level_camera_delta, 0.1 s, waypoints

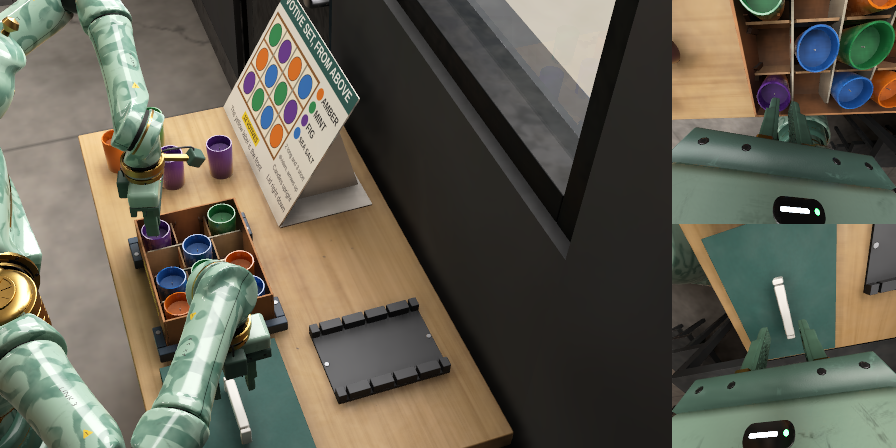R -130 1144 791, 1 100 0, 94 -1 33, 40. L -291 1151 1122, -1 100 0, 7 0 -100, 14. Base. Camera 1258, 1 71 70, 100 -2 0

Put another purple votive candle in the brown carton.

R500499501500500500500 L498481540500509500500 B500500500
